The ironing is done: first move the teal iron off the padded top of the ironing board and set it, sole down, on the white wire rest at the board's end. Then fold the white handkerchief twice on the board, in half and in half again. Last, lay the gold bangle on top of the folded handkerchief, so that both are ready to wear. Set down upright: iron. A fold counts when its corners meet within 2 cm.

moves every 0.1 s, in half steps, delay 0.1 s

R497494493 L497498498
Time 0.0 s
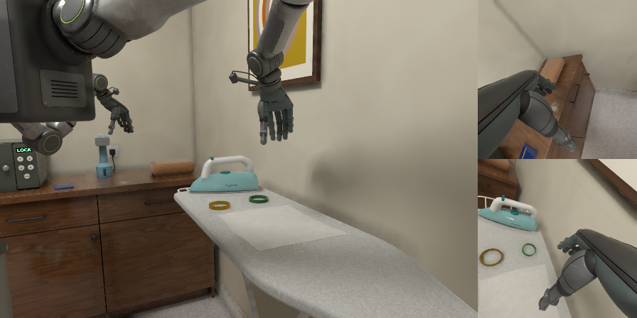C508 R521520493500600500536500593114t518487647i525624648m505625649r485625645l467623622e522429390 L358520626500600500464500407114t518513647i525376648m505376649r485375645l467377622e307523555

R496494499t500503501i500496501m500496500r500496500l500497501
R492496509500498500500t500507501i500493501m500493500r500493500l500495503
R486498517500494500500t500510501i500491500m500490500r500490500l500493504
R480502525500492500500t500511500i500490500m500489500r500490500l500494503
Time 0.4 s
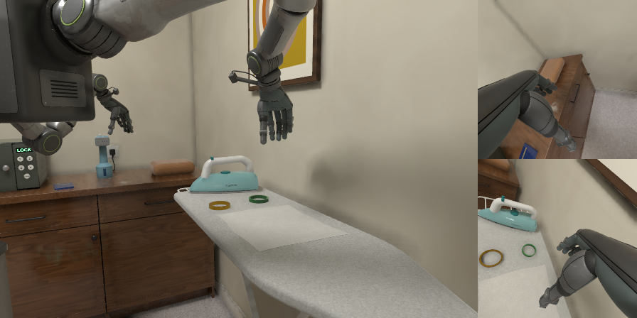C508 R521519494500600500536500593108t518493648i525618650m505619649r485620645l466619624e522434389 L358520626500600500464500407114t518513647i525376648m505376649r485375645l467377622e307523555

R474502538500490500500t500510500i500490500m500489500r500489500l501494503
R469504549500488500500t500510500i500490500m500489500r500489500l500495502
R467504555500486500500t500511500i500490500m500489500r500489500l500494502
R465504565500484500500t500501500i500501500m500499500r500495500l500493502
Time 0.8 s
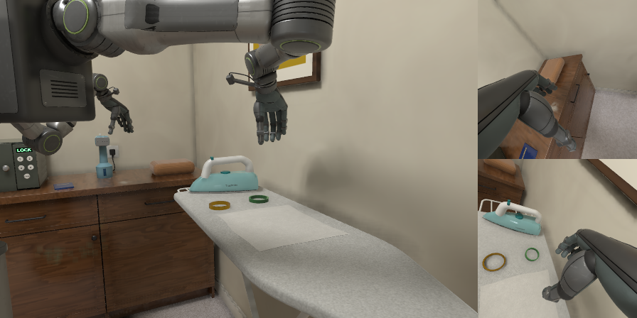C508 R518520500500600500530500595082t518506648i525605649m505605649r485606645l467611628e524460389 L358520625500600500464500407114t518513647i525376648m505376649r485375645l467377622e307523555

R460506575501482498500t500511500i500496500m500497500r500495500l500492501
R455506586501480498500t500500499i500498500m500498500r500498500l500497500
R450508594500478500500t500503500m500495500r500497500l500497500
R446508603500478500500m500499500
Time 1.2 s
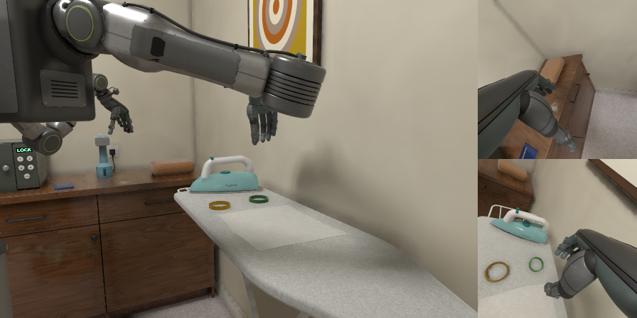C508 R512522513500600500520500598071t518512648i525601649m505601649r485600645l467603630e523487403 L358520626500600500464500407114t518513647i525376648m505376649r485375645l467377622e307523555

R440510612500476500500t501513500i500494500m500498500
R436510621501472498500t500501500i500499500
R432510626501472498500t500501500i500499500m500498500
R430510629501470498500t499495500i500501500
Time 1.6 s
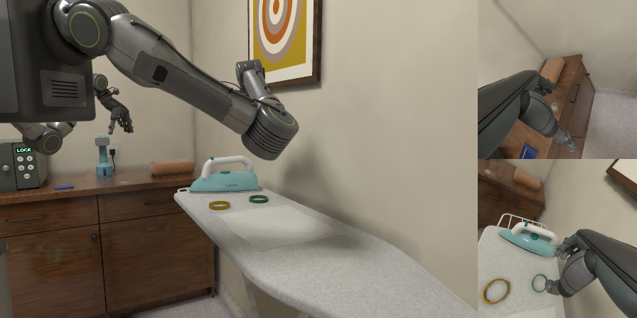C508 R503524532500600500506500600063t518517648i525598649m505598649r485599645l467601630e514510429 L358520626500600500464500407114t518513647i525376648m505376649r485375645l467377622e307523555

R430510629500472500500t500498500i500499500
R433510629500470500500
R434514627501470498500
R436518624501470498500
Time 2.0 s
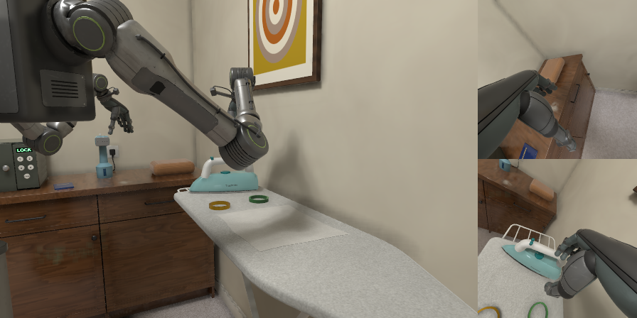C508 R492526553499600499489501599066t518514648i525598649m505598649r485599645l467601630e500522458 L358520626500600500464500407114t518513647i525376648m505376649r485375645l467377622e307523555

R444532602503476499500
R460550572503484499500
R478552538
hold
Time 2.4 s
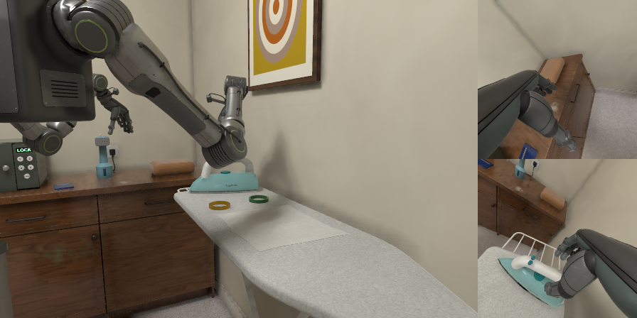C508 R483532570500600499476501597066t518514648i525598649m505598649r485599645l467601630e487525476 L358520626500600500464500407114t518513647i525376648m505376649r485375645l467377622e307523555

hold
hold
R499500497
hold
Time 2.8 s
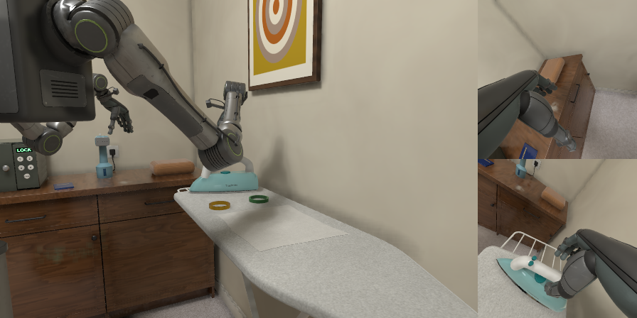C508 R483535571500600500475500597066t518514648i525598649m505598649r485599645l467601630e484527477 L358520625500600500464500407114t518513647i525376648m505376649r485375645l467377622e307523555

hold
hold
R498496496
hold
R498496496
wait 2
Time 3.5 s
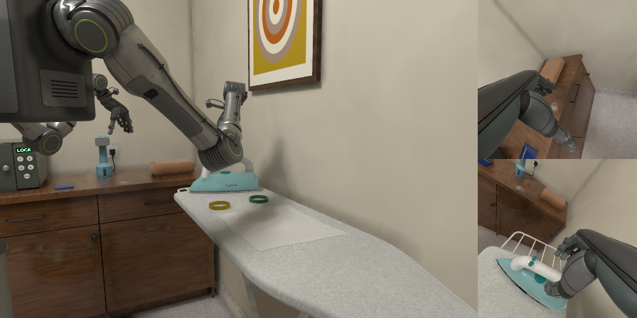C508 R483535571500600500476500597066t518514648i525598649m505598649r485599645l467601630e484527476 L358520626500600500464500407114t518513647i525376648m505376649r485375645l467377622e307523555

R499512497t500502500i500498500m500498500r500498500l500498500
R500528500t500505500i500495500m500495500r500494500l500494500
R500544500m500495500r500495500l500492500
R502552501t500504500i500495500m500495500r500495500l500495500
R502554501t500504500i500495500m500495500r500495500l500495500
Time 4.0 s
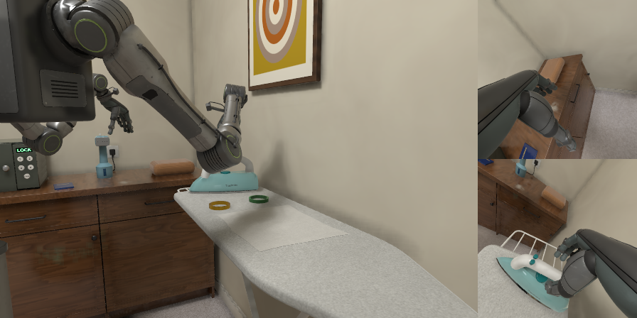C508 R483539571500600500476500597058t518518648i525594649m505594649r485594645l467595630e482529475 L358520626500600500464500407114t518513647i525376648m505376649r485375645l467377622e307523555

R502554501t500504500i500495500m500495500r500495500l500497500
R500548500498500499500t500504500
R500538500i500497500m500499500
R500522500t500507499i500496499m500498499
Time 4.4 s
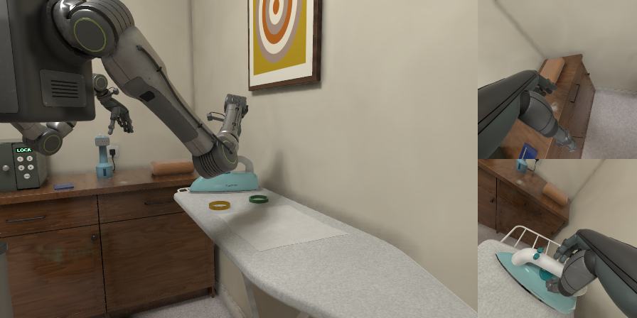C508 R484548571500600500476500597048t518522648i525588650m505588649r485589645l467591630e479532473 L358520626500600500464500407114t518513647i525376648m505376649r485375645l467377622e307523555

Rt500501500i500500499m499500500
Ri500501500m500501500
Rm500501500
hold
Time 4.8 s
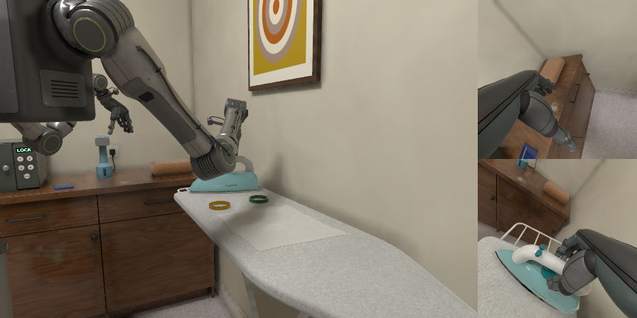C508 R484552572500600499476501597045t518525648i525587649m505588649r485588645l467591630e478533473 L358520626500600500464500407114t518513647i525376648m505376649r485375645l467377622e307523555

hold
Rt500504500i500497500m500497500r500496500l500497500
Rt500506500i500495500m500496500r500495500l500495500
Ri500495500m500496500r500495500l500495500
Rt500505500i500495500m500496500r500495500l500495500
Rt500504500i500495500m500496500r500495500l500495500
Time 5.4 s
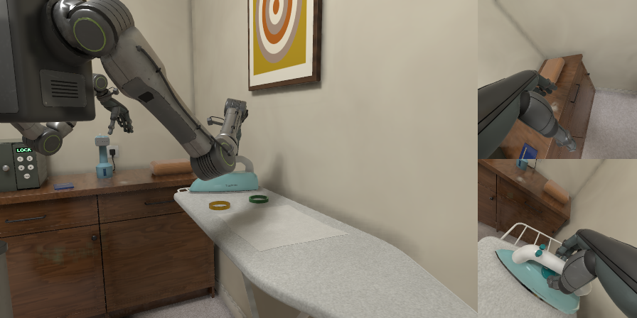C508 R484552572500600499476501597036t518529648i525583649m505584649r485584645l467586630e478533473 L358520626500600500464500407114t518513647i525376648m505376649r485375645l467377622e307523555

Rt500504500i500495500m500496500r500495500l500495500
Rt500505500i500495500m500496500r500495500l500495500
Rt500505500i500495500m500496501r500495500l500495500
Rt499505500i500495500m500496501r500495500l500495500
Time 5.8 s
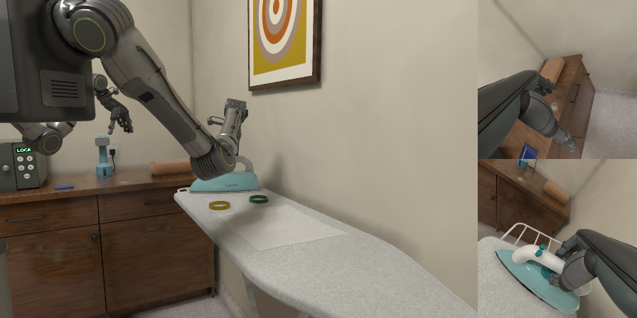C508 R484552572500600499476501597026t518534648i525577649m505579649r485577645l467580630e478533473 L358520626500600500464500407114t518513647i525376648m505376649r485375645l467377622e307523555

Rt499505500i500494500m500495500r500495500l500495500
Rt500505500i500494500m500494500r500495500l501500500
Rt500500499i500496500m500494500r500499500
Rt500500499i500500499m500494499
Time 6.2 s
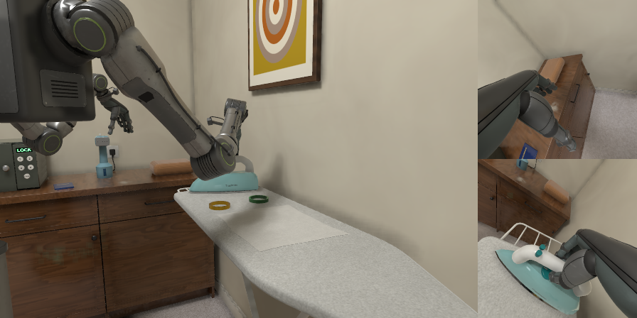C508 R484552572500600499475501597016t518539649i525571650m505573649r485572645l467577630e478533473 L358520626500600500464500407114t518513647i525376648m505376649r485375645l467377622e307523555

Rm500494499
Rm500494500
Rt501506499i500495499m500499499r500498499
Rt502518494i500488497m500497497r500497499l500499500
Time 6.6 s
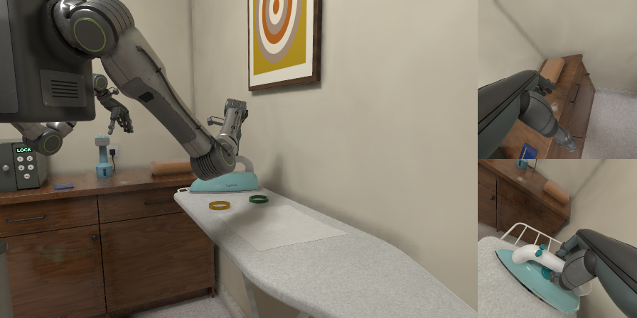C508 R484552572500600499476501597014t518538648i525572649m505568650r485573645l468578630e478533473 L358520626500600500464500407114t518513647i525376648m505376649r485375645l467377622e307523555

Rt503529489i499483494m501494496r500495498l500498499
Rt503530487i499482493m501492496l500497499
Rt503528488
Rt503527489r501496499
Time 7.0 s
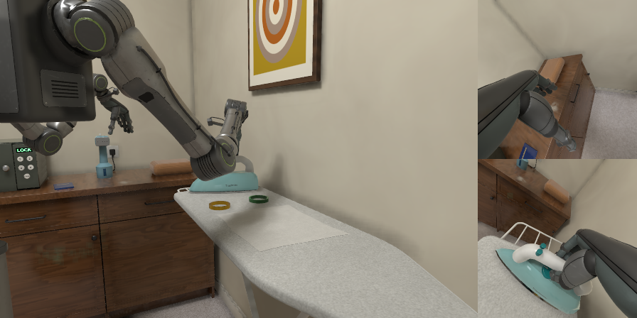C508 R484552571500600499475501597006t518543646i525569649m505566648r485571644l468577630e478533473 L358520626500600500464500407114t518513647i525376648m505376649r485375645l467377622e307523555

hold
hold
R496472499
R496450502
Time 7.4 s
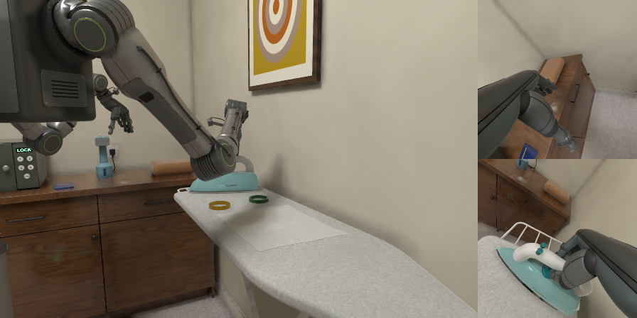C508 R484552571500600499476501597006t519544646i525569649m506565648r486570644l468577629e478533472 L358520626500600500464500407114t518513647i525376648m505376649r485375645l467377622e307523555

R490428510503498499500
R484418523503496499500
R470426547500490500500t501526489i498482493r500497499l501498500
R457448572500482500500
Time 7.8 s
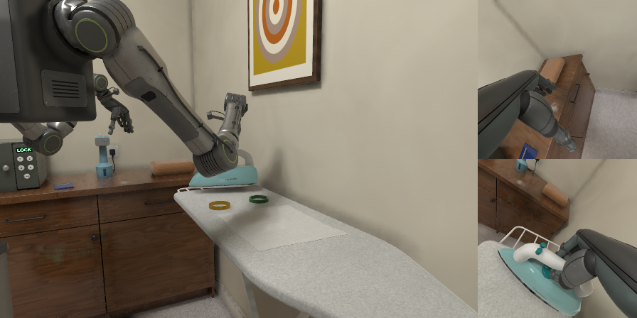C508 R483545573500600500475500597006t519544646i526569649m506565648r486569644l468576629e480530476 L358520626500600500464500407114t518513647i525376648m505376649r485375645l467377622e307523555

R447468590500478500500
R444484598500476500500
R445490598501478498500i500481493m500496498
R444494595503478499500
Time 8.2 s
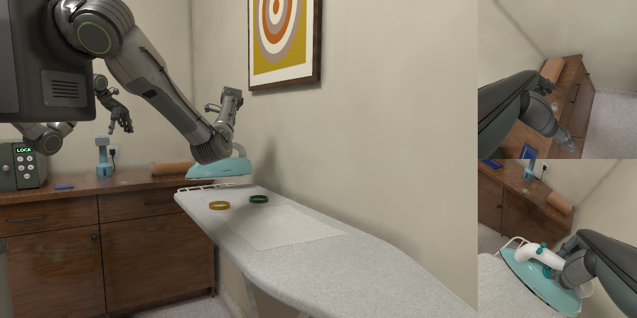C508 R476540587500600499464501593005t519544646i524569649m506565648r485568644l468576630e475523490 L358520626500600500464500407114t518513647i525376648m505376649r485375645l467377622e307523555

R448508583503480499500
R458524568503482499500
R472538544
R485542521
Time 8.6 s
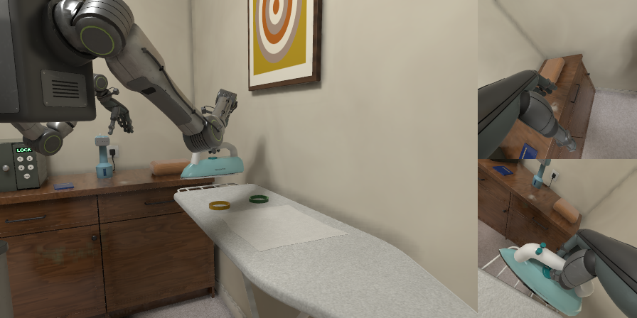C508 R468542602500600499454501589005t519544646i525569649m505565648r485568644l468576630e467516503 L358520626500600500464500407114t518513647i525376648m505376649r485375645l467377622e307523555

R494530505
hold
hold
hold
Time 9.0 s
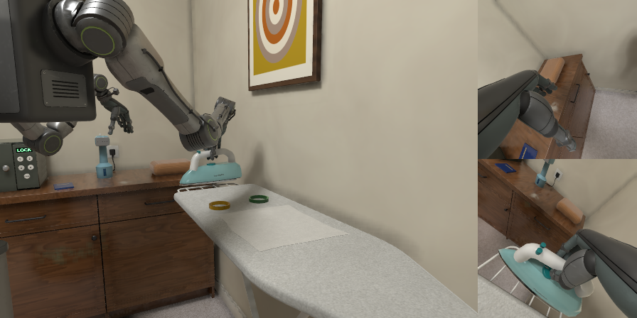C508 R466549605500600499451501587005t519544646i525569649m505565648r485568644l468576630e465516504 L358520626500600500464500407114t518513647i525376648m505376649r485375645l467377622e307523555

hold
hold
hold
Rt501525490i499481492m500496499l499498500
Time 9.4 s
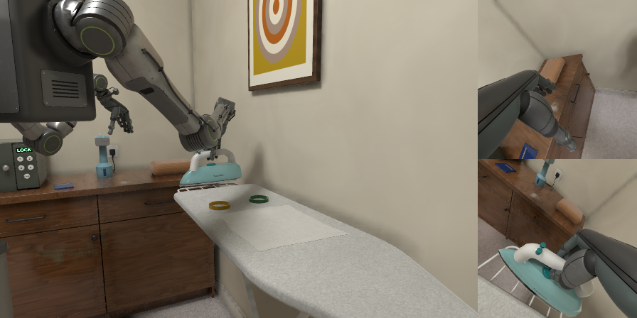C508 R466550605500600500452501587005t519544646i525569649m505565648r485568644l468576630e465516504 L358520626500600500464500407114t518513647i525376648m505376649r485375645l467377622e307523555

R499486494
hold
Rm500497498l500497499
hold
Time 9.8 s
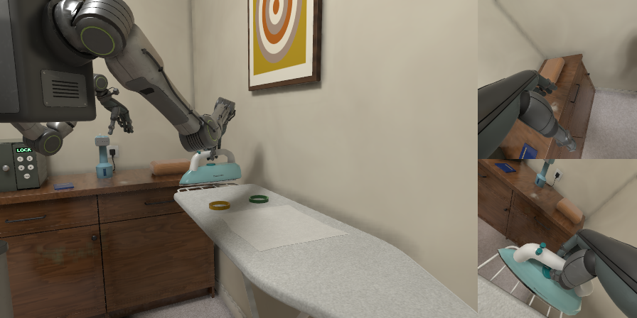C508 R466549605500600500452500588005t519544646i526569649m505565648r485568644l468576630e465516504 L358520626500600500464500407114t518513647i525376648m505376649r485375645l467377622e307523555

hold
R498504496500504500500
R499518494500508500500
R498530492500510500500
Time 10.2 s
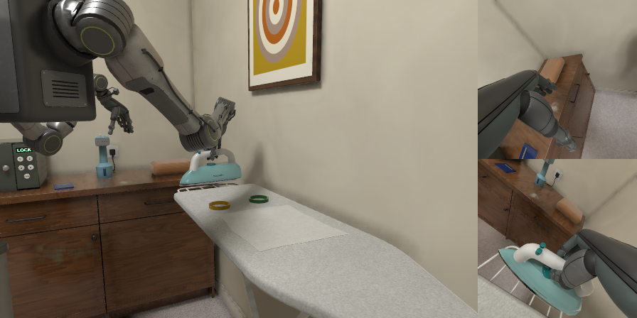C508 R466550605500600500452500588005t519544646i526569649m505565648r485568644l468576630e465516504 L358520626500600500464500407114t518513647i525376648m505376649r485375645l467377622e307523555

R500530493500510500500
R499526494
R499520494
R498510496
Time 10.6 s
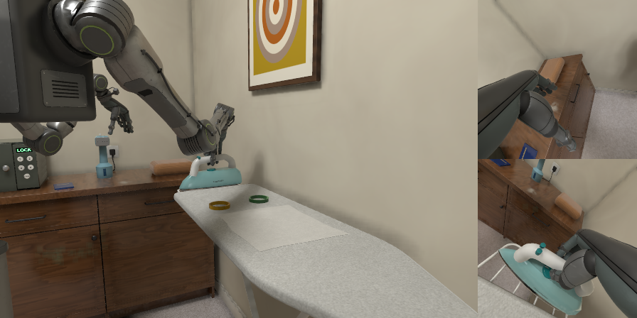C508 R466556604500600499457501590005t519544646i526568649m505565648r485568644l468576629e463519502 L358520626500600500464500407114t518513647i525376648m505376649r485375645l467377622e307523555

hold
Rt501524490m500499500r500498499l501497500
hold
hold
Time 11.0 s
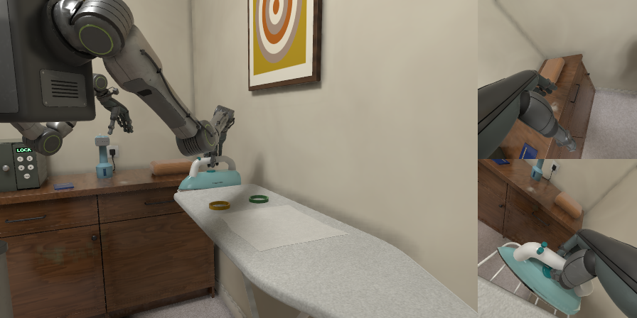C508 R466558604500600499457501590002t518545646i526567648m505564647r485567644l468576630e463520502 L358520626500600500464500407114t518513647i525376648m505376649r485375645l467377622e307523555

Rm500497498l501497499
R499490497
hold
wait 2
R498490496
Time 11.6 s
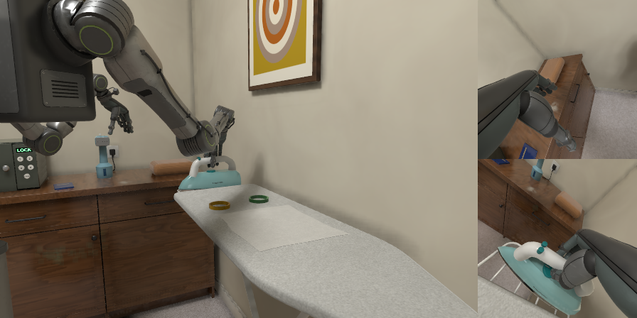C508 R466558604500600499457501590001t518546646i526566648m505562646r485567643l468575629e463520502 L358520626500600500464500407114t518513647i525376648m505376649r485375645l467377622e307523555

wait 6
Rt502522492m500498499r500499500l500498500
R498496496t501518493i498487495
Rt500507498i499495499m500499500r500499500l500499500
Rt500500499i501500500m500501500r500500499l501500500
Rt500499500i501500500r500501500l500501500
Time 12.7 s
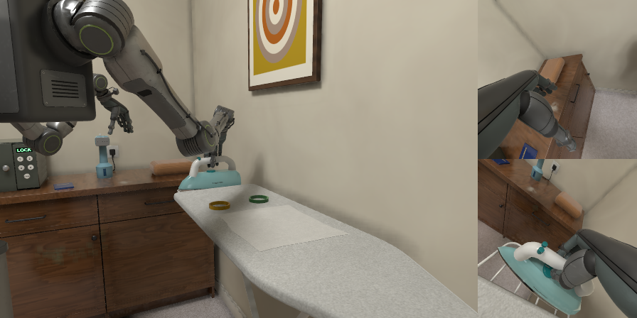C508 R466558604500600499457501590002t517545646i525568648m505562647r485567644l468576630e463520501 L358520626500600500464500407114t518513647i525376648m505376649r485375645l467377622e307523555

Ri500500499m500501500r500502500
Rt501500500m500501500r500502500l500501500
Rt500498500i500502500m500503500r500503500l500503500
Rt500493500i500507500m500509500r500508500l500504500
Rt500487501i500513501m500518501r500511501l500510500
Rt500485502i499515501m500516502r500512501l499512500
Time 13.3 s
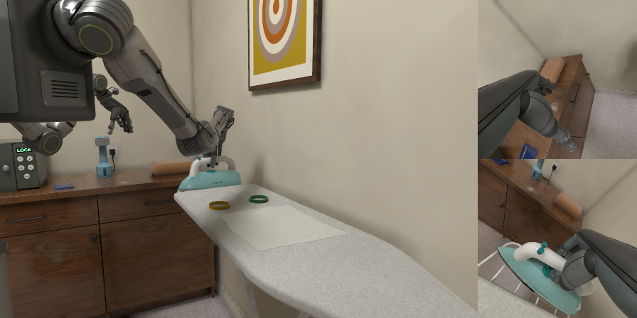C508 R466558604500600499457501590010t518541646i526571648m505567647r485571643l468580630e463520502 L358520626500600500464500407114t518513647i525376648m505376649r485375645l467377622e307523555

Rt500486502i499513501m500515502r500513501l499513500
Rt500490501i499508500m500510501r500511501l500509500
Ri500504500r500507500l500504500
Rl501500500
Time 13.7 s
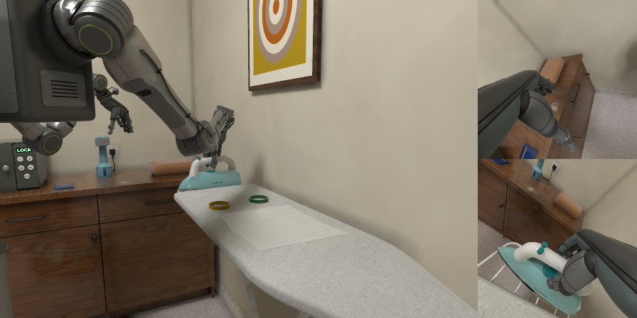C508 R466558604500600499457501590045t518524648i525588649m505587649r485588645l467594630e463520502 L358520626500600500464500407114t518513647i525376648m505376649r485375645l467377622e307523555

Rl500498500
Rl500498500
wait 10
R499494497 L499494497
R499482497e500476507 L499482497e502482501
R499464497e500458507 L499464497e502464501
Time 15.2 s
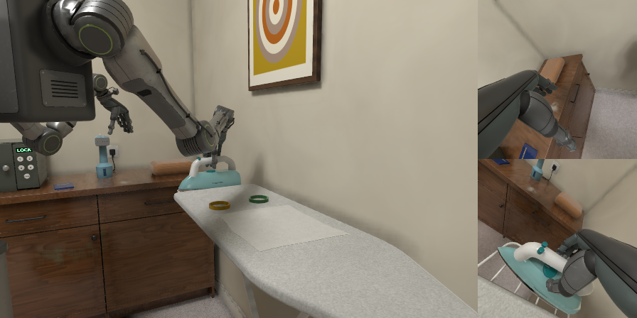C508 R466558604500600499457501590050t518522648i525589649m505590649r485590644l467593630e463520502 L358520626500600500464500407114t518513647i525376648m505376649r485375645l467377622e307523555

R499444497e502442508 L499444497e503446502
R501432496e502436508 L499434497e503438507
R501432496e502436508 L499432497e503438507
R499438497e502436508 L499438497e504440505
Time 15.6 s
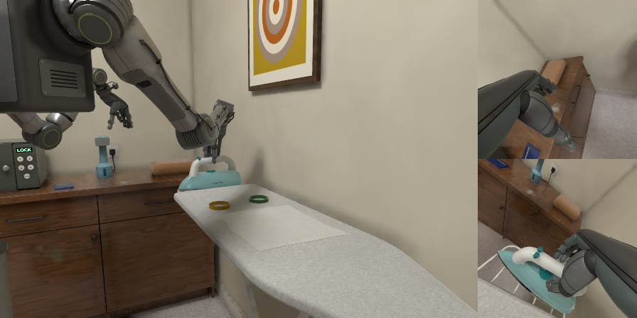C508 R466550604500600499457501590050t518522648i525589649m505590649r485590644l467593630e463513502 L358512626500600500464500407114t518513647i525376648m505376649r485375645l467377622e307516556

R499446497e500438507 L499446497e503444499
R499460497e498442506 L499460497e503454495
L499476497
L499490497
